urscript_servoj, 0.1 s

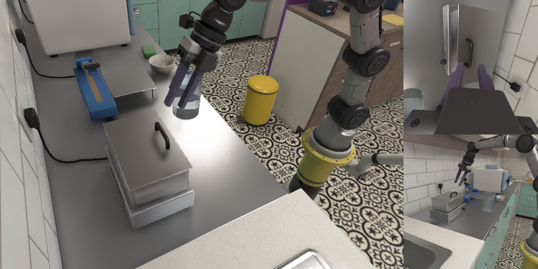R joints 13 13 11 73 7 58 -105, 526 -100 257, 44 0 -90, 90 0 44, 26. Camera 726 339 617, -39 -62 -69, -88 47 7
servoj([0.2327, 0.2259, 0.1878, 1.2736, 0.1205, 1.0179, -1.8405])
rq_move(173)

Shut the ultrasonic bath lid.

servoj([0.2417, 0.2035, 0.1480, 1.2416, 0.1181, 1.1156, -1.8373])
